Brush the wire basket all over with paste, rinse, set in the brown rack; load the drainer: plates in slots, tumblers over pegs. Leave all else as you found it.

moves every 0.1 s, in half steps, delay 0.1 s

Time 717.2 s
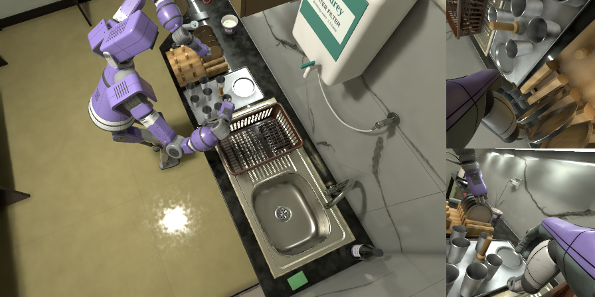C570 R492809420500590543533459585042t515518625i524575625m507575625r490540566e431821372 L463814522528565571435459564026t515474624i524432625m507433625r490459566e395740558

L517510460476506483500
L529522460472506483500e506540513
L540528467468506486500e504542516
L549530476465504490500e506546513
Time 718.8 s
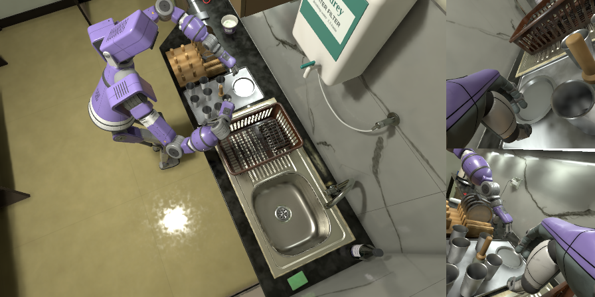C570 R492809420500590543533459585042t515518625i524575625m507575625r490540566e430821373 L503842498521598496418519554026t515474624i524432625m507433625r490459566e414769546

L517518472487484508500
L508510485493490505500
L503504494496496502500
hold
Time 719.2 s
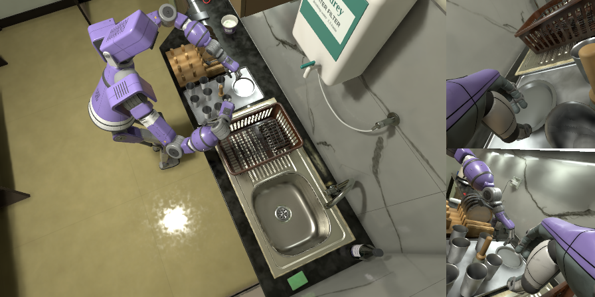C570 R492809420500590543533459585042t515518625i524575625m507575625r490540566e430821373 L505844494517598491413519545026t515474624i524432625m507433625r490459566e416772542

hold
hold
L500508500e500498498
L498520502
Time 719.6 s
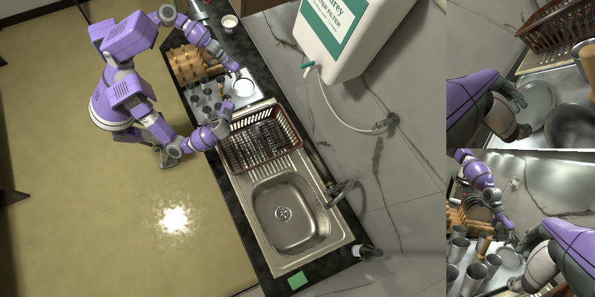C570 R492809420500590543533459585042t515518625i524575625m507575625r490540566e430821373 L505845494517598491413519545026t515474624i524432625m507433625r490459566e417772542

L498532500
L500540500e496538499
L500538500
L498532502
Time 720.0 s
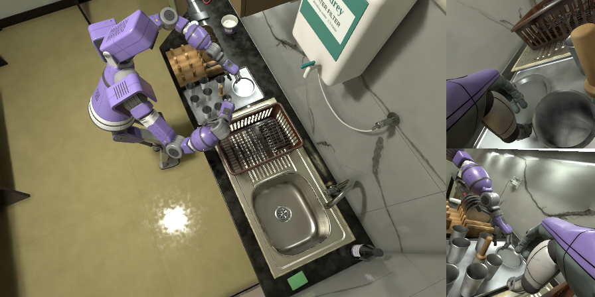C570 R492809420500590543533459585042t515518625i524575625m507575625r490540566e430821373 L505853494516598491413519545026t515474624i524432625m507433625r490459566e417779541

L500518500
L500512502
hold
Lt500501500
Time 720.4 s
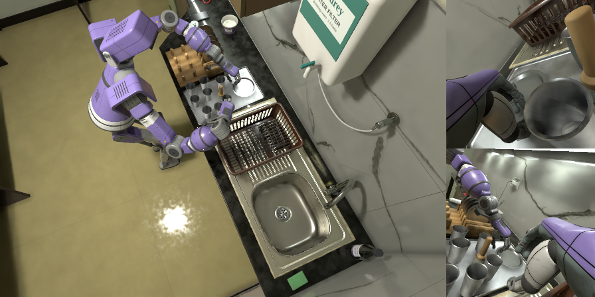C570 R492809420500590543533459585042t515518625i524575625m507575625r490540566e430821373 L505855494517598491413519545026t515473624i524432625m507433625r490459566e417780540

L500508500t500501501
hold
Lt500501501
Lt500499500i500503500m500503500
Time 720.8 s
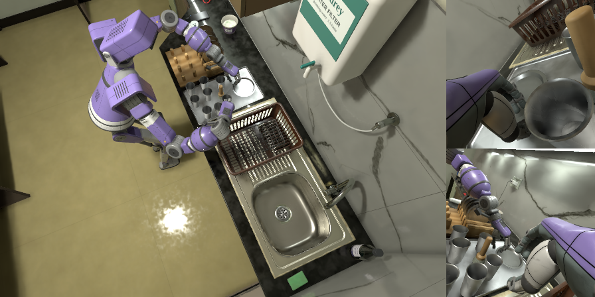C570 R492809420500590543533459585042t515518625i524575625m507575625r490540566e430821373 L505854494517598491413519545026t515473624i524432625m507433625r490459566e417780540

Lt500495500i500505500m500505500
Li500505500
Li500506500m500505500
Lt500496500i500506500m500505500
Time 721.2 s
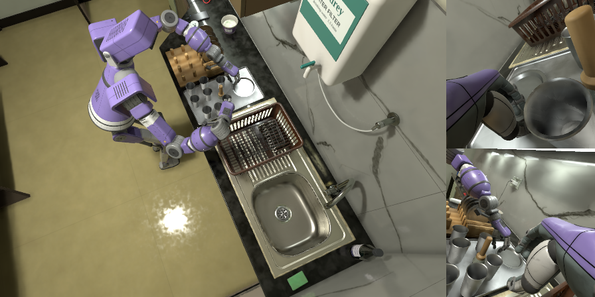C570 R492809420500590543533459585042t515518625i524575625m507575625r490540566e430821373 L505855494517598491413519545016t515469624i524438626m507438625r490459566e417780540

Lt500496500i500506500m500505500
Lt500496500i500506500m500505500
Lt500496500i500501500m500501500
Lt500496500m500499500
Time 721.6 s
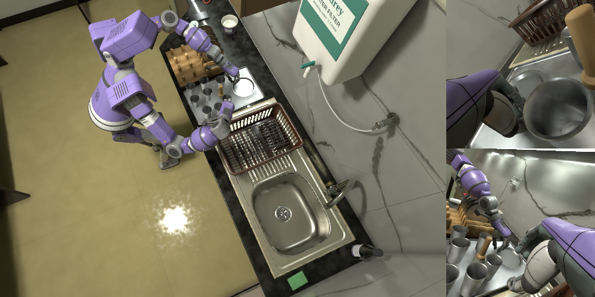C570 R492809420500590543533459585042t515518625i524575625m507575625r490540566e431821373 L505855494517598491413519545008t515465624i524443626m507443626r490459566e417780540

Lt501496499i499504499m500502499
Lt501491497i499507498m499506498r500500497
Lt501488495i498510496m499509496
Li498509497m499507497
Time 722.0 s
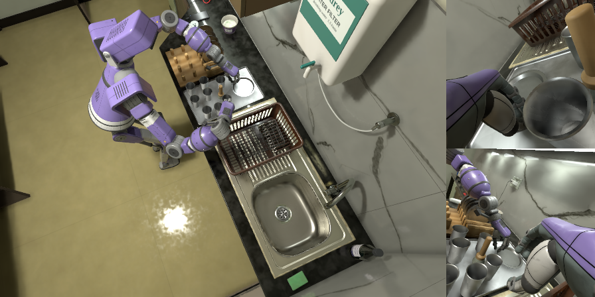C570 R492809420500590543533459585042t515518625i524575625m507575625r490540566e431821373 L505855494517598491413519545005t515464624i524444626m506444625r490459564e417780540

Lt501486495m500507497r500500497
Lm500506498
Lr500500497
hold
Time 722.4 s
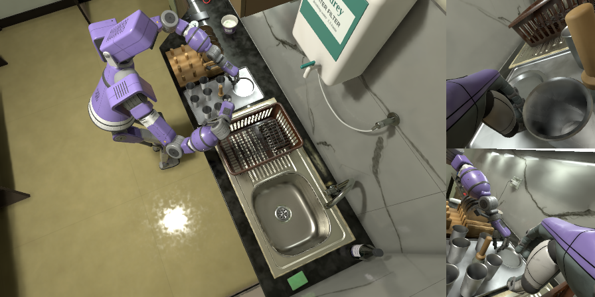C570 R492809420500590543533459585042t515518625i524575625m507575625r490540566e431821373 L505855494517598491413519545005t515464624i523445626m506444625r490459561e417780540

Lr500499497
L498504502
L500498502
L500492502r500499498
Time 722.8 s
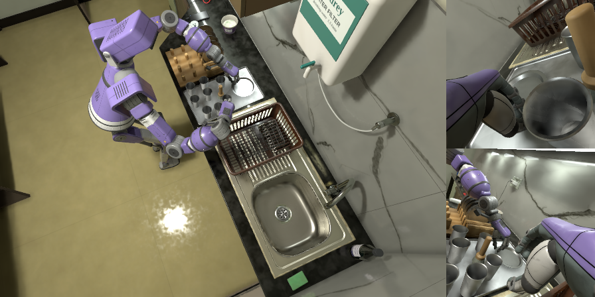C570 R492809420500590543533459585042t515518625i524575625m507575625r490540566e431821373 L505855494517598491413519545005t515464624i523445626m506444625r490458558e417780540

L502478500
L506462497
L511448493
L517440490
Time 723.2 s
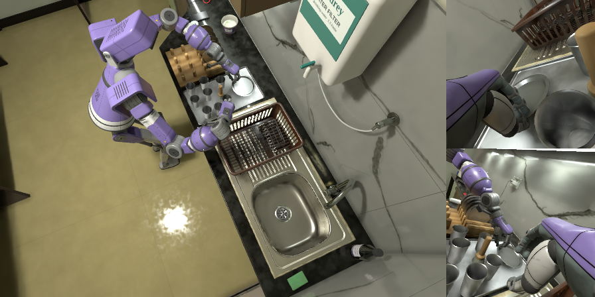C570 R492809420500590543533459585042t515518625i524575625m507575625r490540566e431821373 L506847493517598491413519545003t514463624i523445625m506445625r490458556e417777541

L526432485
L534430482e515472476
L538428479e518472468
L536426479
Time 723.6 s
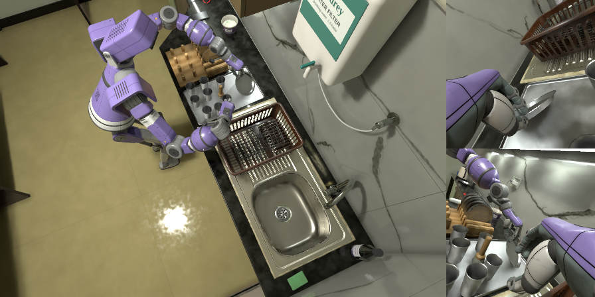C570 R492809420500590543533459585042t515518625i524575625m507575625r490540566e431821372 L513833490517598491413519545000t515460623i523446625m506445625r490458556e420771537

L522420485504502501500
L503420496510506503500t501491497i499507497m499506497r500499499
L482422504519512504500
L463428511527516507500
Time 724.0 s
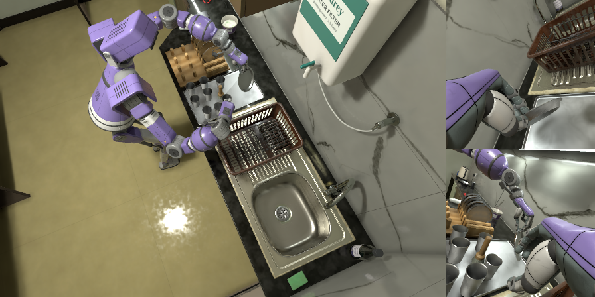C570 R493809420500590543533459585042t515518625i524575625m507575625r490540566e430821373 L514816488515599498415513551000t514460623i523447625m506445625r490457555e420762534

L458442517531516508500e487432506
L459454523535514508500e484438504
L457470527535512506500e483448508
L458482531535512504500e483458510
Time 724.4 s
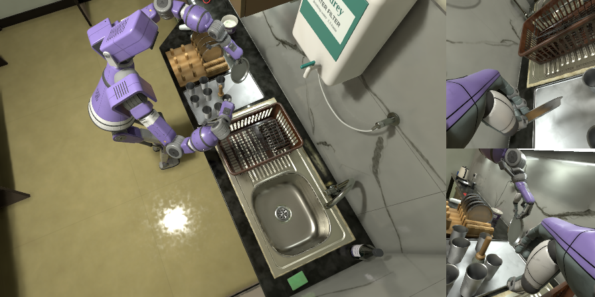C570 R492809419500590543533459585042t515518625i524575625m507575625r490540566e430821373 L505806494511597521421496561000t514460623i523447625m506445625r490457555e417749536

L454490536537512504500e479456511
L452496536536510502500
L446502537536510502500
L442504537536512500500
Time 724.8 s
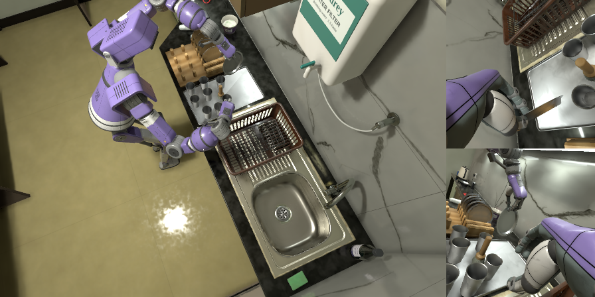C570 R492809420500590543533459585042t515518625i524575625m507575625r490540566e430821373 L494804503513588546426478564000t514460623i523447625m506445625r490457555e412740539

L436506536534510500500
L430506535536510500500t502491497i499505498m500507496e467458512
L426504533536512502500e467456508
L424504534532512502500e468474518
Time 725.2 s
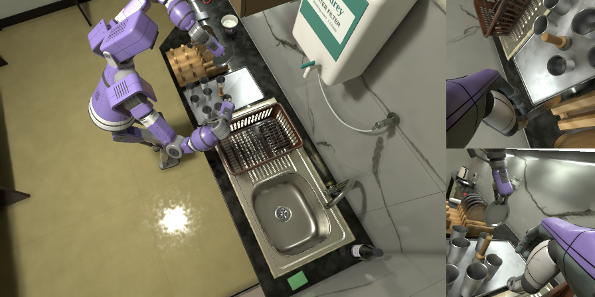C570 R492809420500590543533459585042t515518625i524575625m507575625r490540566e431821373 L480805512519572566431461562000t515460623i523447625m506445625r490457555e405732542

L441502525524508501500e477494525
L460504517518506502500e486500518
L481500508
L492502501
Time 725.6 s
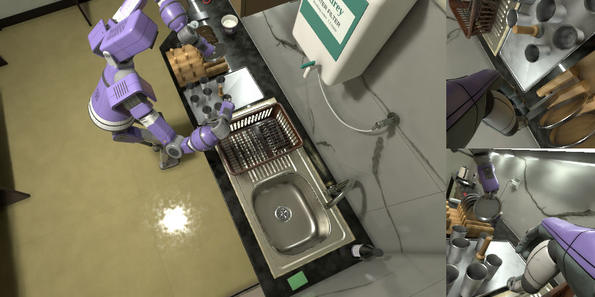C570 R492809420500590543533459585042t515518625i524575625m507575625r490540566e430821373 L470805516522563575435453559000t515460623i523447625m506445625r490457555e401731546

hold
hold
L502508500498502502500t501489496i499506498m499508496
L502520500497504506500t501485494i498508497m499510495
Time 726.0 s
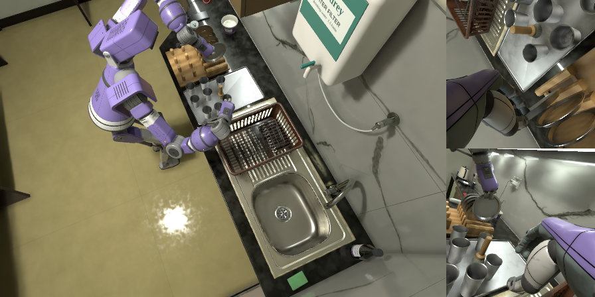C570 R492809420500590543533459585042t515518625i524575625m507575625r490540566e430821373 L470805516522563574435452560000t515460623i523447625m506446625r490457555e401731546

L502534500495504507500
L502544500497504504500t502484494
L502552500498504502500
L500552500
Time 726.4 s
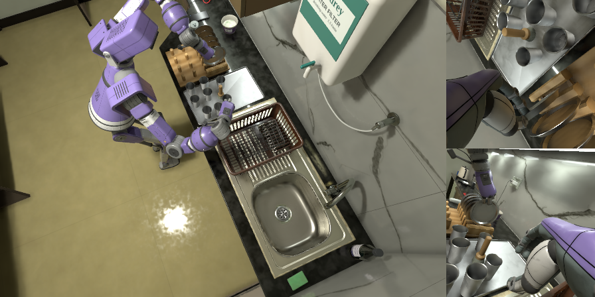C570 R492809420500590543533459585042t515518625i524575625m507575625r490540566e430821373 L470815516522566572439451563000t514460623i523448625m506446625r490457555e404736547

L500544500
L500536500e512516497
L500524500e507506495
L500512498
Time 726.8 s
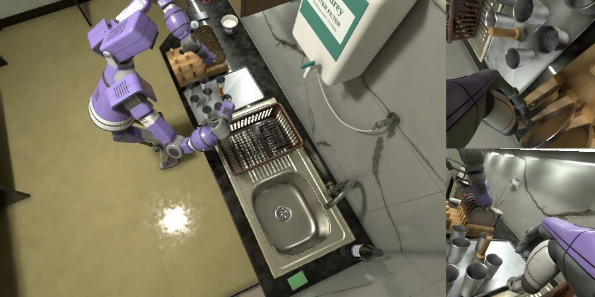C570 R492809420500590543533459585042t515518625i524575625m507575625r490540566e430821373 L471823516522566572439452563000t514460623i523448625m506446625r490457555e406740547

hold
hold
hold
R503500512496500502500t500497500i500503500m500503500 Lt502488496i499506498m500507496
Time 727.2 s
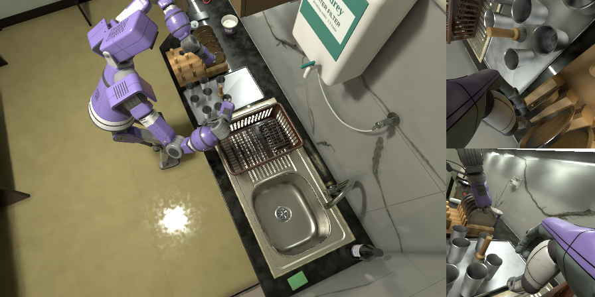C570 R492809420500590543533459585042t515518625i524575625m507575625r490540566e430821373 L470823516522566572439452563000t514460623i523448625m506446624r490457555e406740547

R507498527494500503500t500492500i500508500m500508500 Lt501496499i500502499m500502499
R512496549491502505500t500487500i500513500m500513500 Lt500501500i500499500m500499500
R516496565487504510500i500510500 Lt500501500i500498500m500498500
R519494574483504508500 L496496500t500501500i500498500m500498500
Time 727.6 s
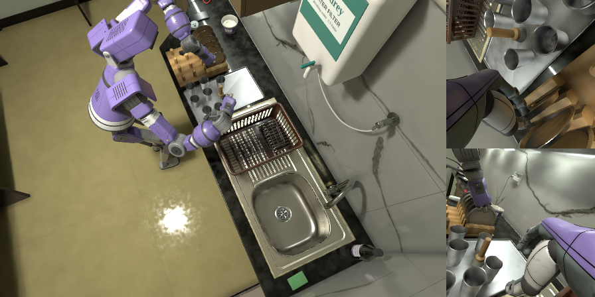C570 R495809429496593537536467587064t515508625i524587625m507587625r490540566e436818375 L470823516522566572439452563002t514463623i523447625m506445625r490457555e407740547

R522494578483502506500 L494484499t500502500i500497500m500497500
R524494580484504504500 L487464496t500506500i500492500m500494500r500501502
R526494581486504502500 L481450494498498500500t501512500i501487500m500489500r500501505
R524496580486504500500 L479448496490496501500t501510501i500488501r500501506
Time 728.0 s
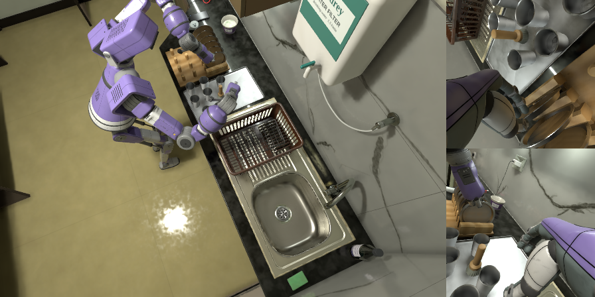C570 R500808445493597525539480590068t515505625i524588625m507589625r490540566e446812384 L468817515522566572439452563014t514468624i523439625m506439625r490458557e404737548

R524498582486504498500 L484450502482494502500t501506501i500493501m500494501r500501505
R522502580485506496500 L487458508474490503500r500501505
R520508580487506496500 L491466511470486504500r500501504
R518512578489506495500 L494472515468484504500r500501504e464504533
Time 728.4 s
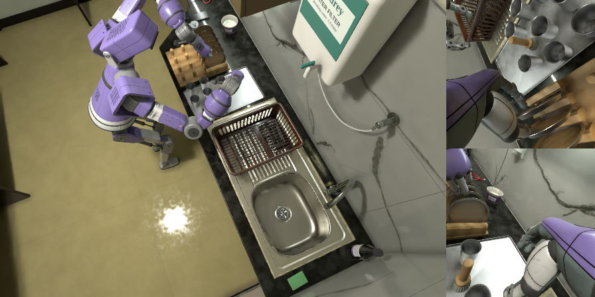C570 R505808462495599514542489590068t515505625i524588625m507589625r490540566e454808397 L464808516515578560435462566027t515474624i523432626m506433625r490459564e395735555

R515516577489506495500 L496478515468484504500e466510532
R512522579489508495500 L498480516466484502500m501499500e466514532
R506526578489508495500 L498482518466482502500
R501530574491508495500 L500480520468484502500
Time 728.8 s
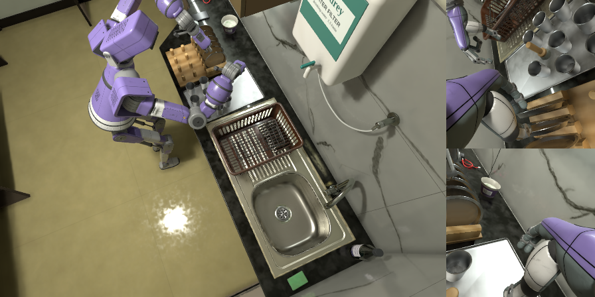C570 R508813479498600506546496588068t515505625i524588625m507589625r490540566e456806410 L464803518507591540428477565027t515474625i523432626m506432626r490460566e388737562

R499534573494510497500 L500480520468484504500
R494536569494510497500 L501476522468484504500
R493534559496508499500 L501476522470486502500
R493528543498506498500 L500480516476488501500
